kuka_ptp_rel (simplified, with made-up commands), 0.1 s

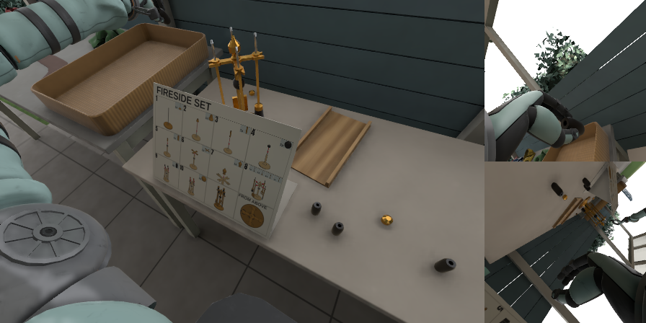R joints -23 64 17 117 -16 13 -19, 460 -438 229, 97 -26 -1, 26 96 -5, 16, tips 13 25 105, 20 54 105, 6 53 105. L joints 54 100 -45 83 55 -32 75, 611 609 379, 58 16 -80, -69 -41 -59, 16, tips 13 -24 104, 17 -53 105, 4 -53 105. Torso joints 201. Base. Head 32 44. Camera 151 44 598, 48 38 -79, 52 -85 -9

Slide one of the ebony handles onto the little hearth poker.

R: GRIP(15.7)
L: PTP_REL {A1 4.64, A2 -2.77, A3 0.59, A4 -0.56, A5 6.16, A6 -10.06, A7 -1.74}
L: GRIP(1.8)
